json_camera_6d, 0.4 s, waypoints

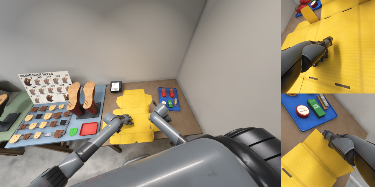R 162 216 777, -30 65 70, 91 -1 41, 0, tips 66 95 79, 27 83 105, 6 85 111, -16 79 106. L -137 266 806, -12 68 72, -74 42 -53, 0, tips 67 -95 79, 27 -81 105, 6 -84 111, -16 -79 106. Base. Head -17 52. Camera 805, 0 -62 -78
{"right": {"position": [0.162, 0.216, 0.777], "rotation": [-0.274, -0.758, 0.592, 0.913, -0.012, 0.407], "gripper": 0.000, "thumb": [0.066, 0.095, 0.079], "index": [0.027, 0.083, 0.105], "middle": [0.006, 0.085, 0.111], "ring": [-0.016, 0.079, 0.106]}, "left": {"position": [-0.137, 0.266, 0.806], "rotation": [0.665, 0.594, -0.453, -0.737, 0.423, -0.527], "gripper": 0.000, "thumb": [0.067, -0.095, 0.079], "index": [0.027, -0.081, 0.105], "middle": [0.006, -0.084, 0.111], "ring": [-0.016, -0.079, 0.106]}, "base": [0.000, 0.000, 0.000], "head": [-0.301, 0.902]}

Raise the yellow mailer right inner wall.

{"right": {"position": [0.098, 0.182, 0.732], "rotation": [-0.279, -0.750, 0.600, 0.813, 0.148, 0.563], "gripper": 0.000, "thumb": [0.067, 0.095, 0.080], "index": [0.028, 0.081, 0.104], "middle": [0.006, 0.084, 0.111], "ring": [-0.015, 0.079, 0.105]}, "left": {"position": [-0.140, 0.279, 0.813], "rotation": [0.661, 0.587, -0.467, -0.735, 0.382, -0.561], "gripper": 0.000, "thumb": [0.066, -0.096, 0.079], "index": [0.028, -0.081, 0.105], "middle": [0.006, -0.097, 0.117], "ring": [-0.016, -0.079, 0.106]}, "base": [0.000, 0.000, 0.001], "head": [-0.298, 0.900]}
